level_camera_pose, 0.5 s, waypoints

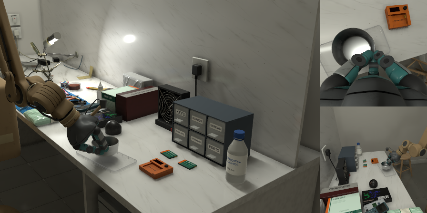R -172 468 997, 64 76 12, 3 14 -99, 0, tips 0 -11 120, 8 5 119, -8 5 119. Camera 1279, 0 32 95, 100 -1 0
R457617499564576512503514401000t500500500i500500500m500500500

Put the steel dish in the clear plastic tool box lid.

R457619499564576512503514401006t501525478i482484479m517487482
